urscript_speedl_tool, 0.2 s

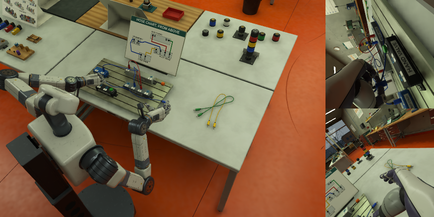R -75 1165 952, -10 38 92, 99 6 9, 96, tips 15 -12 123, 21 106 124, 4 106 125, -13 107 122, -28 104 102. L -454 1292 1283, 15 46 88, -98 0 17, 1, tips 19 -35 106, 19 -57 108, 6 -45 63, -10 -43 56, -22 -42 51. Base. Camera 1400, -3 78 62, 100 4 0

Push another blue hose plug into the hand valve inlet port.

speedl(in_tool([0.000, 0.000, 0.000, 0.00, 0.00, 0.00]), a=5) # right
rq_move(0) # right
set_thumb([0.000, 0.000, 0.000]) # right
set_index([0.000, 0.000, 0.000]) # right
set_middle([0.000, 0.000, 0.000]) # right
set_ring([0.000, 0.000, 0.000]) # right
set_little([0.000, 0.000, 0.000]) # right
speedl(in_tool([0.000, 0.000, 0.000, 0.00, 0.00, 0.00]), a=5) # left
rq_move(255) # left
set_thumb([0.000, 0.000, 0.000]) # left
set_index([0.000, 0.000, 0.000]) # left
set_middle([0.000, 0.000, 0.000]) # left
set_ring([0.000, 0.000, 0.000]) # left
set_little([0.000, 0.000, 0.000]) # left
set_base([0.000, 0.000, 0.00])
